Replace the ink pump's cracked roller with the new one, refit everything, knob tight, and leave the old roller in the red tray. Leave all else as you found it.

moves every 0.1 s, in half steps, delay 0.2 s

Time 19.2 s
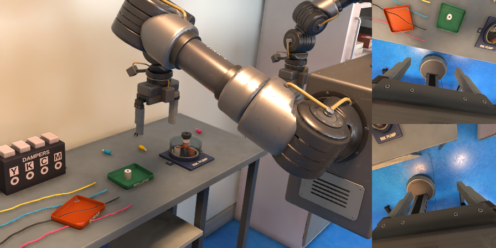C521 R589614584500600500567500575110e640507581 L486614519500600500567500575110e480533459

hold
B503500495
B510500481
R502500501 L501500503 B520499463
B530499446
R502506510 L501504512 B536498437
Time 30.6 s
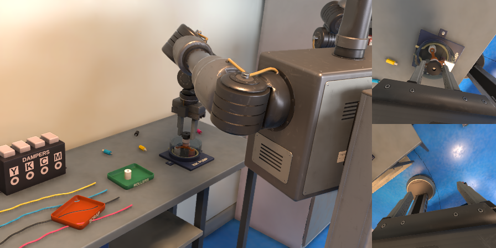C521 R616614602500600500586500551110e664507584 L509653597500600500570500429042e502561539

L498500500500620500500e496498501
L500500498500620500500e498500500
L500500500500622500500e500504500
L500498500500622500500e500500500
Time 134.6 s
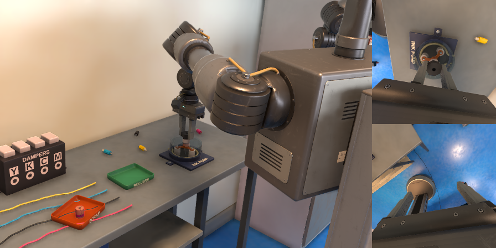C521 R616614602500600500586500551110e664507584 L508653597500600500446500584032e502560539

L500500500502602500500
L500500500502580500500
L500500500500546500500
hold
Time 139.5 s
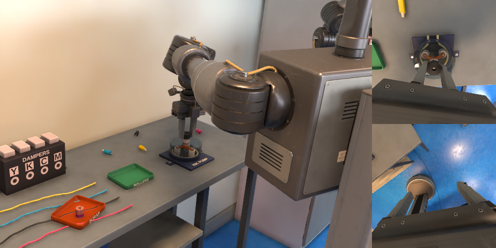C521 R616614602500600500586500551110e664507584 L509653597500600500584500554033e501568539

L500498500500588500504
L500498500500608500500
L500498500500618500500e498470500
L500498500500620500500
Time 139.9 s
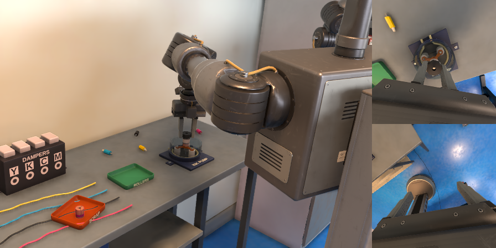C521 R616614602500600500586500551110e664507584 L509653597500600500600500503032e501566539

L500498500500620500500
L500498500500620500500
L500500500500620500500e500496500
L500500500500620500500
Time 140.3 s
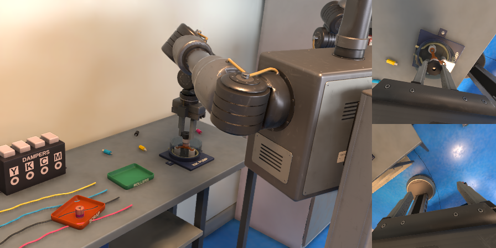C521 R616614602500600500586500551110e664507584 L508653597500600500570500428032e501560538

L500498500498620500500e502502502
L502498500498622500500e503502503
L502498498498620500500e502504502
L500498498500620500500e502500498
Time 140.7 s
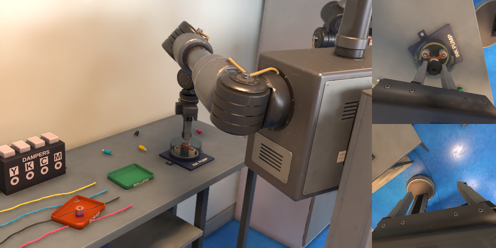C521 R616614602500600500586500551110e664507584 L508653597500600500493500400032e501560538

L500498498500620500500e502502498
L500498498500622500500e502504498
L500498498500622500500e504502499
L500498498500620500500e506498499
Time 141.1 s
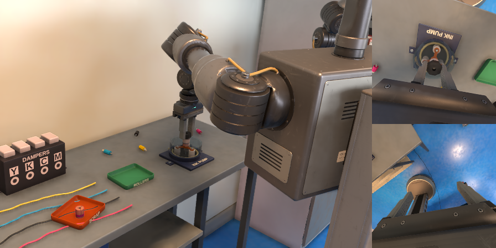C521 R616614602500600500586500551110e664507584 L508653597500600500422500438032e501561538

L500498498500622500500e502496500
L500500498500620502500e500500502
L500500498500620502500e500502502
L500500498500622500500e502500500
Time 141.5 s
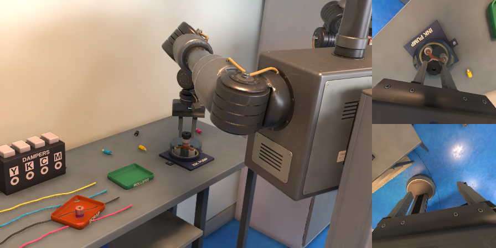C521 R616614602500600500586500551110e664507584 L509653597500600500401500516032e501560539

L498498498500622500500e500498500
L498498498500622500500e500498500
L498498498500620500500e500496500
L498498498500616500500
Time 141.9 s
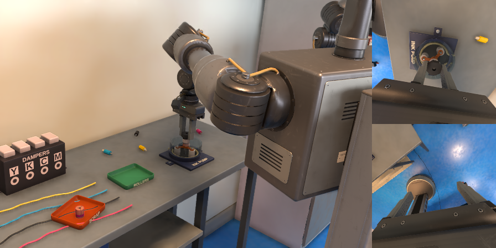C521 R616614602500600500586500551110e664507584 L509653597500600500446500584032e502560539

L498498500500602500500
L498498500500580500500
L498498500500546500500
hold
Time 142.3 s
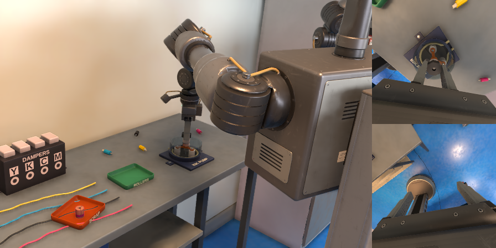C521 R616614602500600500586500551110e664507584 L509653597500600500513500599032e503558539

hold
L498498500500500500500
hold
L498498500500500500510
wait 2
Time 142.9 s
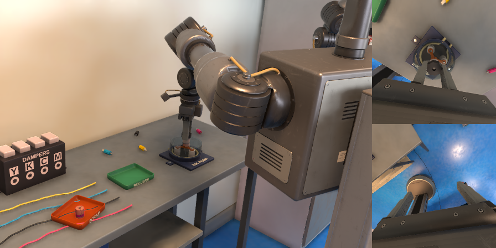C521 R616614602500600500586500551110e664507584 L509653597500600500521500598032e503557539

hold
L500500498500486500500
L500500500500464500500
L500502500500434500500
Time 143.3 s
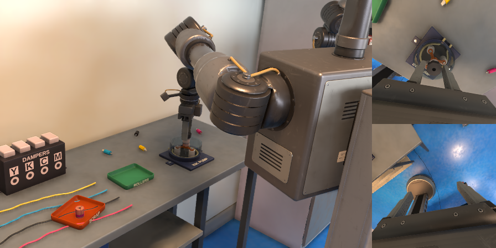C521 R616614602500600500586500551110e664507584 L508653597500600500521500598042e503557539

L502502500500410500500
L500500498500394500500
L500498500500390500500
L500500500500388500500
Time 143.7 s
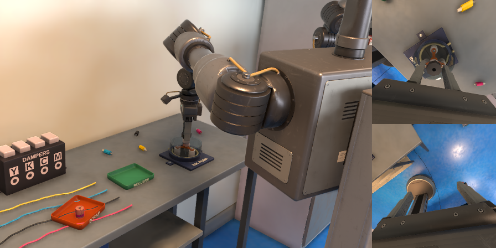C521 R616614602500600500586500551110e664507584 L509653597500600500472500596042e502561539

L500500498500390500500
L500500498500390500500
L500500500500388500500
L500500500500388500500e502508498
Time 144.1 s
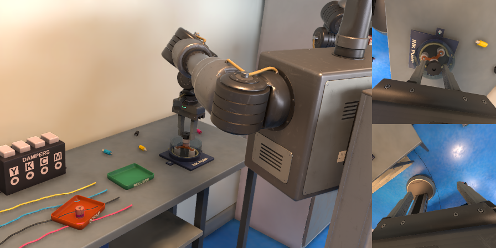C521 R616614602500600500586500551110e664507584 L509653597500600500413500549042e501565538

L500500500500388502500e506500501
L500498500500388502500e503496503
L502500498500388500500e500498498
L500498500500388500500e500496502
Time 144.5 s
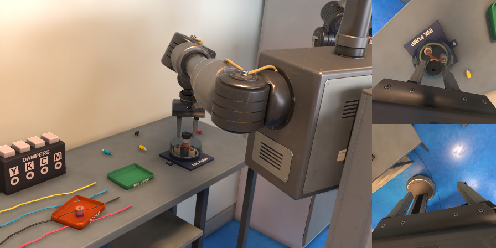C521 R616614602500600500586500551110e664507584 L509653597500600500406500465042e501567539

L498500500500388500500e502500500
L500502498500388500500e500502498
L500498500500388500500e500498502
L500502498500388500500e500500498
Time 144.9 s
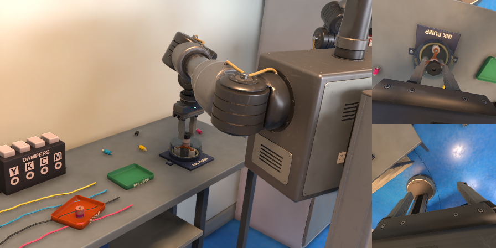C521 R616614602500600500586500551110e664507584 L508653597500600500449500414042e501566539

L500498500500388500500e502500498
L500498500500396500500e500498502
L500502498500414500500
L500500498500442500500
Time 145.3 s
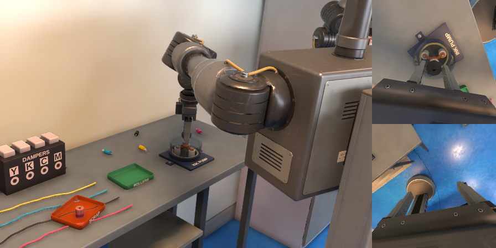C521 R616614602500600500586500551110e664507584 L509653597500600500523500403042e501566539

L500498500500472500500
hold
hold
L500500500500502500480
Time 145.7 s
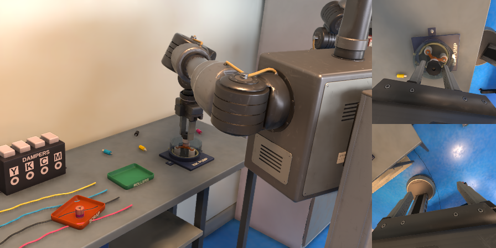C521 R616614602500600500586500551110e664507583 L509653597500600500555500416042e501567539

hold
L498500500500500500500
hold
hold
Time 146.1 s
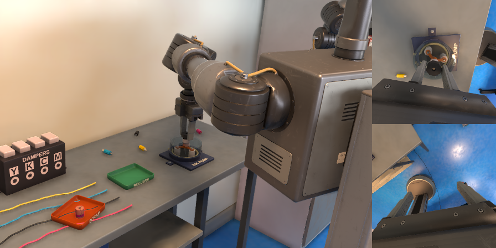C521 R616614602500600500586500551110e664507583 L509653597500600500554500416033e501567539

hold
L500500498500512500500
L500500498500534500500
L500500498500564500500
L500500500500592500500
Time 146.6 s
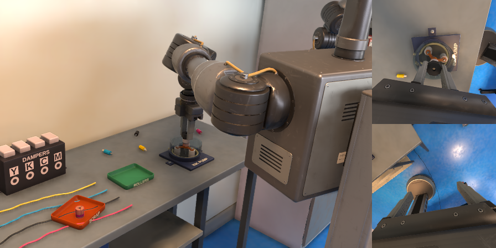C521 R616614602500600500586500551110e664507583 L509653597500600500550500413032e501567539

L500500500500610500500
L500500500500616500500e502468500
L498500500500616500500
L498500500500616500500e502486498
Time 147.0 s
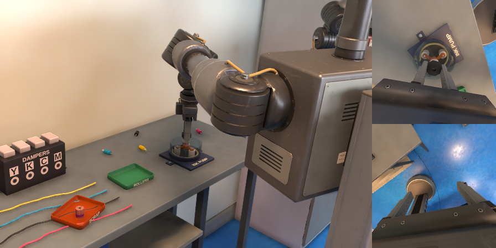C521 R616614602500600500586500551110e664507584 L509653597500600500479500402032e501563539

L498500500500614500500e502500498
L498500500500616500500e498504500
L500500500500616500500e502500500
L500500500500616500500e500500500
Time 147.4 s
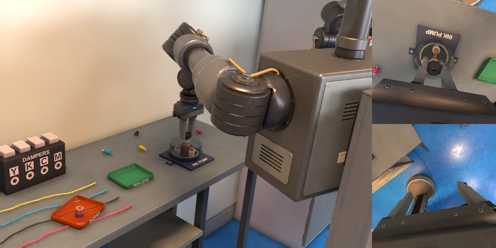C521 R616614602500600500586500551110e664507584 L509653597500600500421500439032e501561538

L500500500500616500500e500500500
L500500500500616500500e500500500
L500500500500610500500e502500500
L500500500500600500500e502502500
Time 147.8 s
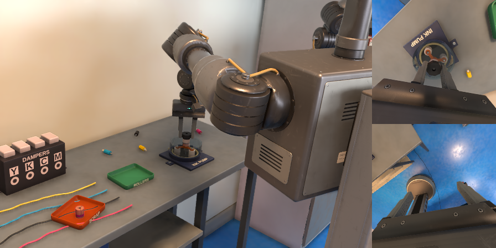C521 R616614602500600500586500551110e664507584 L509653597500600500401500515032e501561538

L500500500500590500500
L500500500500580500500e502498500
L500500500500570500500e498502502
L500500500500558500500
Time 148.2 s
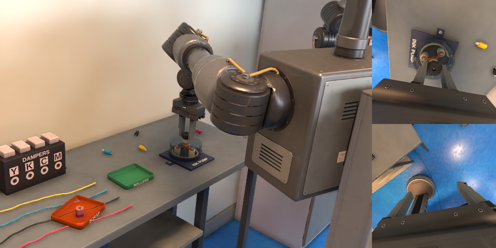C521 R616614602500600500586500551110e664507584 L508653597500600500432500574032e502560539

L500500500500550500500e500502500
L500500500500542500500
L500500500500532500500
hold
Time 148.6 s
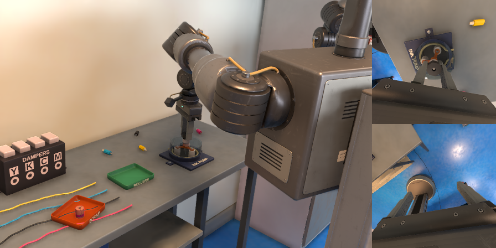C521 R616614602500600500586500551110e664507584 L508653597500600500463500593032e502561539

hold
hold
L500500500500506500518
hold
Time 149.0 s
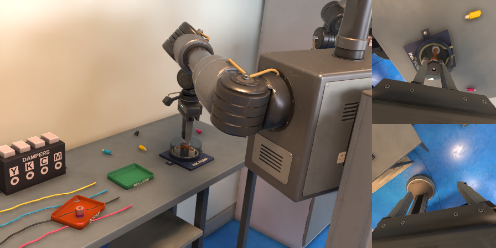C521 R616614602500600500586500551110e664507584 L508653597500600500471500596032e502560539

hold
hold
hold
hold
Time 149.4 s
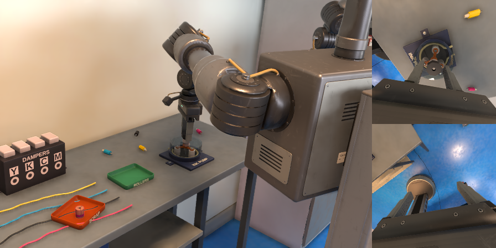C521 R616614602500600500586500551110e664507584 L509653597500600500473500596050e502560539

L500496498500500500520
L500490498
L500480500
L500468500
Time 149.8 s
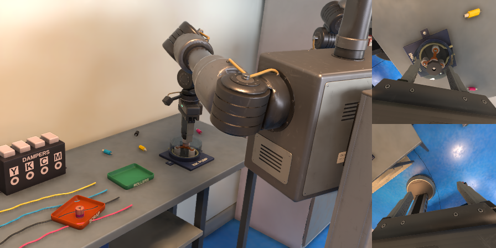C521 R616614602500600500586500551110e664507584 L509652597500600500473500596070e502560538

L495448495
L487428485
L472428467
L454446447
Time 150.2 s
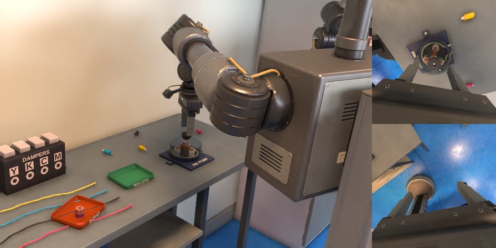C521 R616614602500600500586500551110e664507584 L508643596500600500473500596070e499552537

L443470434
L442484436
L454492447e437488462
L471494465
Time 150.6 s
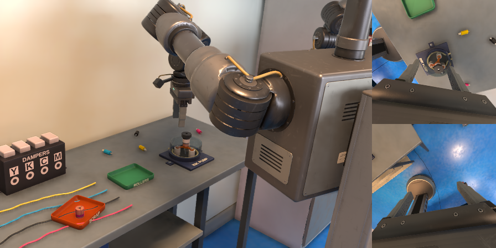C521 R616614602500600500586500551110e664507584 L498635585500600500473500596070e484543528

L482498478
L492498490
L497500495
hold
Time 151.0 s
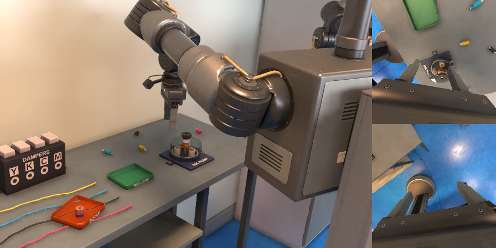C521 R616614602500600500586500551110e664507584 L493635579500600500473500596070e477542523

L498500500
hold
hold
hold
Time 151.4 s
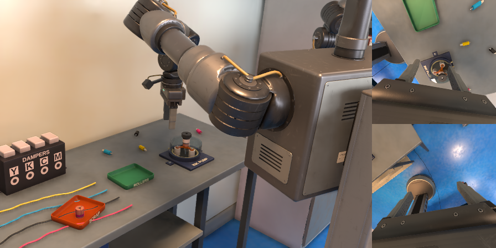C521 R616614602500600500586500551110e664507584 L493635579500600500473500596070e477542523

hold
hold
hold
hold
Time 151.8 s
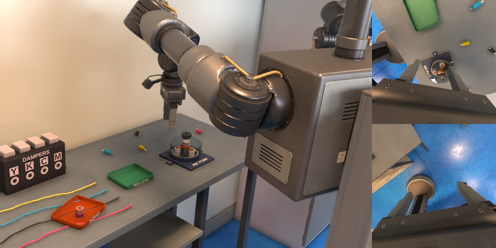C521 R616614602500600500586500551110e664507584 L493635579500600500473500596070e477542523

hold
hold
hold
hold
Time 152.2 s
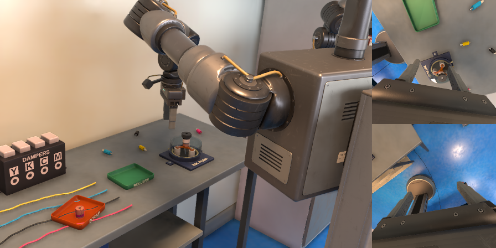C521 R616614602500600500586500551110e664507584 L493635579500600500473500596070e477542523

done
